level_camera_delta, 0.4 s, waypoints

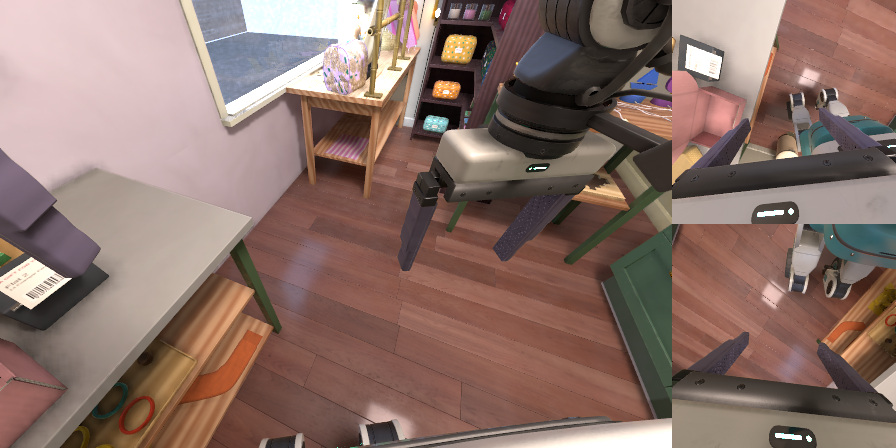R 161 262 190, 0 100 0, -99 0 -11, 128. L -240 125 84, 0 100 0, 99 0 11, 128. Base. Camera 436, 0 73 68, 100 0 0

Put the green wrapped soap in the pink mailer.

R500500501500500500500 L500500501500500500500 B607500500
